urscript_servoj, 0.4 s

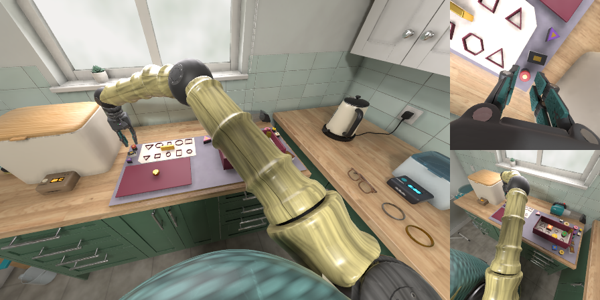R joints 112 -12 45 52 -40 -71 38, 889 221 82, 0 0 -100, -13 99 0, 32. Torso joints 636. Base. Head -20 42. Camera 129 -29 581, 69 -26 -67, -35 -94 0
servoj([1.9625, -0.2044, 0.7866, 0.9054, -0.6902, -1.2413, 0.6632])
rq_move(181)
set_torso([0.636])
set_base([0.000, 0.000, 0.0000])
set_head([-0.3542, 0.7361])

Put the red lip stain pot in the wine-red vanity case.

servoj([1.9411, -0.2129, 0.7739, 0.8971, -0.6916, -1.2238, 0.6620])
